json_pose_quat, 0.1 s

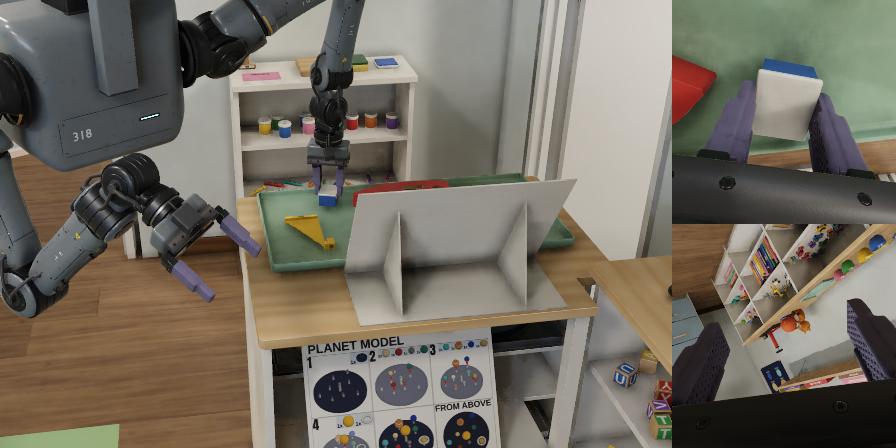R 506 -48 1045, 77 32 -54, -16 93 32, 94. L 22 549 807, 0 0 -100, -76 -64 0, 43. Base. Camera 1474 -658 1746, -67 57 -48, 65 76 0
{"right": {"position": [0.506, -0.048, 1.045], "rotation": [0.441, 0.000, 0.879, 0.183], "gripper": 0.094}, "left": {"position": [0.022, 0.549, 0.807], "rotation": [0.001, -0.907, 0.421, 0.000], "gripper": 0.043}, "base": [0.000, 0.000, 0.000]}

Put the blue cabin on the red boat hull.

{"left": {"position": [0.022, 0.551, 0.829], "rotation": [0.001, -0.924, 0.381, 0.000], "gripper": 0.033}}
